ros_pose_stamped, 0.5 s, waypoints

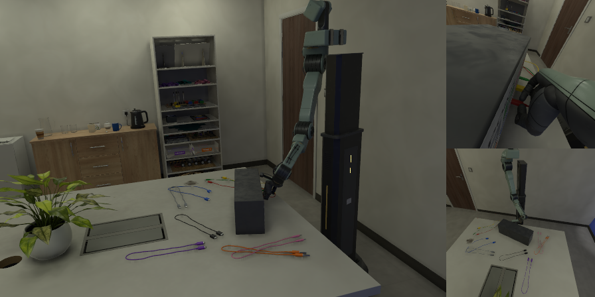R 79 436 790, 29 23 -93, 71 -70 5, 0, tips 19 44 128, 24 71 131, 8 54 76, -13 51 67. Base. Camera -1243 1666 1574, 78 -57 -26, -60 -80 -5
pose: {position: {x: 0.0789, y: 0.4360, z: 0.7904}, orientation: {x: -0.904, y: -0.385, z: -0.182, w: 0.050}}
gripper: {position: 0.0000}
thumb: {thumb_x: 0.0189, thumb_y: 0.0438, thumb_z: 0.1282}
index: {index_x: 0.0243, index_y: 0.0712, index_z: 0.1312}
middle: {middle_x: 0.0081, middle_y: 0.0536, middle_z: 0.0756}
ring: {ring_x: -0.0134, ring_y: 0.0513, ring_z: 0.0671}
base: {forward: 0.0000, left: 0.0000, turn_left: 0.000}

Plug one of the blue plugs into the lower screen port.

pose: {position: {x: 0.0700, y: 0.4162, z: 0.8465}, orientation: {x: -0.883, y: -0.430, z: -0.176, w: 0.064}}
gripper: {position: 0.0053}
thumb: {thumb_x: 0.0201, thumb_y: 0.0385, thumb_z: 0.1279}
index: {index_x: 0.0242, index_y: 0.0741, index_z: 0.1311}
middle: {middle_x: 0.0081, middle_y: 0.0526, middle_z: 0.0826}
ring: {ring_x: -0.0134, ring_y: 0.0491, ring_z: 0.0763}
base: {forward: -0.0002, left: 0.0000, turn_left: 0.001}
